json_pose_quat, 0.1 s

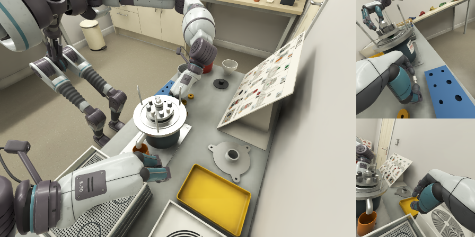R 857 -357 180, 15 46 -88, 69 58 43, 15, tips 21 40 153, 30 76 154, 6 75 154. L 710 -6 5, -18 -10 -98, -10 99 -9, 22, tips 24 -29 133, 25 -88 135, 9 -54 93. Base. Camera 978 -442 540, -31 55 -77, 86 50 1
{"right": {"position": [0.857, -0.357, 0.180], "rotation": [0.023, -0.382, -0.890, -0.249], "gripper": 0.015, "thumb": [0.021, 0.040, 0.153], "index": [0.030, 0.076, 0.154], "middle": [0.006, 0.075, 0.154]}, "left": {"position": [0.710, -0.006, 0.005], "rotation": [0.093, 0.045, -0.994, 0.048], "gripper": 0.022, "thumb": [0.024, -0.029, 0.133], "index": [0.025, -0.088, 0.135], "middle": [0.009, -0.054, 0.093]}, "base": [0.000, 0.000, 0.000]}

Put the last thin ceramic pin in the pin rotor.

{"right": {"thumb": [0.022, 0.040, 0.153], "middle": [0.006, 0.076, 0.154]}, "left": {"position": [0.710, -0.006, 0.002], "index": [0.025, -0.087, 0.135], "middle": [0.009, -0.054, 0.094]}}
